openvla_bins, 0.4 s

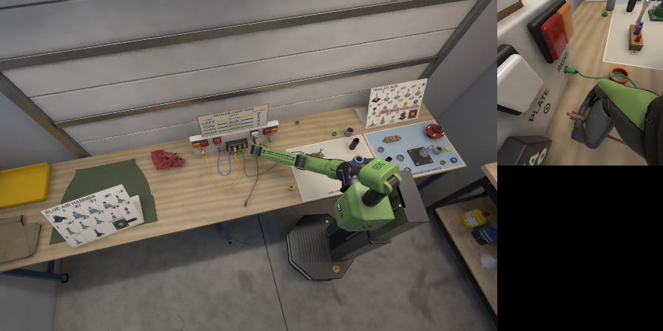R 53 -107 1816, -45 0 90, 89 -1 45, 3, tips 18 32 107, 19 55 109, 7 45 63, -10 43 56. Base. Camera 1600, 0 -46 -89

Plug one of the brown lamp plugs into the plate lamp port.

128 127 131 127 129 129 0 127 123 130 128 131 131 128 128 127 128 128 128 128 128 128
